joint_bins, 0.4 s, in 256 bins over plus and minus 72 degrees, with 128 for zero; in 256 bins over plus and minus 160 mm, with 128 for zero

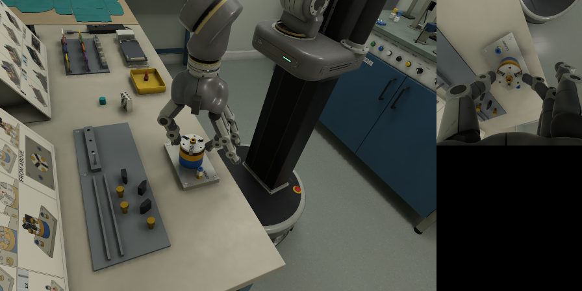R joints 6 39 38 104 -47 57 -108, 557 211 931, 0 -1 -100, -77 64 -1, 53, tips 0 -39 176, 30 99 175, 0 37 178, -30 101 174. Torso joints 775. Base. Camera 841 601 1357, -51 -55 -66, -81 56 16

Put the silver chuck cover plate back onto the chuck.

128 128 128 128 128 127 129 64 128 128 128 128 128 128 128 128 128 128 128 128 128 128 128 128
